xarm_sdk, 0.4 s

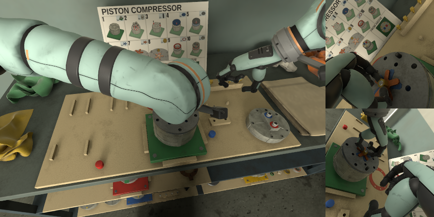R 473 -185 199, 0 0 -100, 34 94 1, 18, tips 14 18 90, 14 61 91, 5 37 63. L 454 -39 136, 0 0 -100, -100 1 0, 4, tips 14 -26 91, 15 -50 92, 6 -37 62. Base. Head -1 37. Camera 206 -4 459, 63 -1 -78, -2 -100 0
right.set_servo_cartesian([472.9, -184.7, 199.1, 179.7, 0.1, 160.4])
right.set_gripper_position(192)
right.move_thumb(14.0, 18.0, 90.2)
right.move_index(13.8, 60.8, 91.3)
right.move_middle(5.5, 36.8, 62.5)
left.set_servo_cartesian([453.6, -39.0, 135.5, -179.8, -0.2, -90.4])
left.set_gripper_position(46)
left.move_thumb(13.6, -26.5, 91.2)
left.move_index(15.0, -50.1, 92.0)
left.move_middle(5.6, -36.9, 62.2)
base.move(0.0, 0.0, 0.0)
head.move(-1.0, 37.0)

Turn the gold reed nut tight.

right.set_servo_cartesian([474.0, -183.4, 198.8, 179.7, 0.1, 160.4])
right.set_gripper_position(194)
right.move_thumb(14.0, 18.1, 90.3)
right.move_index(13.7, 60.8, 91.2)
right.move_middle(5.5, 36.8, 62.7)
left.set_servo_cartesian([455.4, -39.7, 135.1, -180.3, -0.1, -122.1])
left.set_gripper_position(0)
left.move_thumb(15.1, -32.2, 87.8)
left.move_index(16.3, -43.6, 89.1)
left.move_middle(5.6, -37.0, 59.4)
base.move(0.0, -0.2, 0.0)
